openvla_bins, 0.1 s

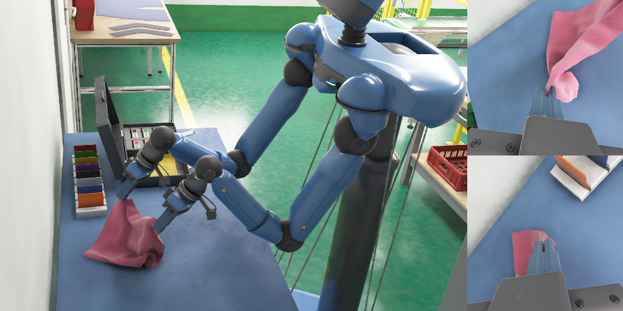R -338 120 1676, -58 76 29, 28 -15 95, 2. L -208 200 1541, -63 73 26, 31 -8 95, 2. Base. Camera 1102, 8 -86 -50

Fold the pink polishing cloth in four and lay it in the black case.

133 122 130 120 136 133 8 130 126 127 120 136 131 8 128 128 128
